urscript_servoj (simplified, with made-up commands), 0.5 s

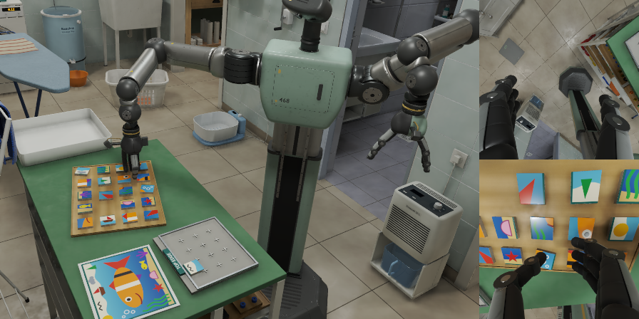R joints 92 108 -104 113 -75 -4 -119, 293 -566 73, 7 3 -100, -84 -54 -8, 40, tips 0 -30 145, 23 28 146, 0 28 146, -23 28 146. L joints -19 140 36 113 -74 44 -126, 453 303 382, 0 0 -100, 0 -100 0, 126, tips 0 76 145, 23 -74 147, 0 -74 147, -23 -74 147. Torso joints 815. Base. Camera 1637 46 1003, -85 -14 -51, -20 98 7
right: servoj([1.6098, 1.8835, -1.8173, 1.9705, -1.3062, -0.0687, -2.0693])
right: rq_move(175)
right: set_thumb([0.000, -0.030, 0.145])
right: set_index([0.023, 0.028, 0.146])
right: set_middle([0.000, 0.028, 0.146])
right: set_ring([-0.023, 0.028, 0.146])
left: servoj([-0.3391, 2.4399, 0.6321, 1.9647, -1.2970, 0.7763, -2.2035])
left: rq_move(0)
left: set_thumb([0.000, 0.076, 0.145])
left: set_index([0.023, -0.074, 0.147])
left: set_middle([0.000, -0.074, 0.147])
left: set_ring([-0.023, -0.074, 0.147])
set_torso([0.815])
set_base([0.000, 0.000, 0.0000])

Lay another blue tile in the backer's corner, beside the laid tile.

right: servoj([1.4074, 2.0570, -1.7772, 1.7920, -1.1386, 0.0764, -2.3538])
right: rq_move(173)
right: set_index([0.023, 0.028, 0.147])
right: set_middle([0.000, 0.028, 0.147])
right: set_ring([-0.023, 0.028, 0.147])
left: servoj([-0.3427, 2.4416, 0.6315, 1.9620, -1.2954, 0.7749, -2.2040])
set_base([0.000, 0.000, -0.0004])
